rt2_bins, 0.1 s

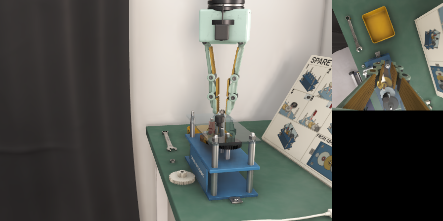R 707 -651 155, 0 0 -100, -46 -89 0, 20. Base. Camera -143 -348 370, 95 -17 -25, -18 -98 0

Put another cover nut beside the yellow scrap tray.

0 128 128 128 130 128 96 226 128 128 128
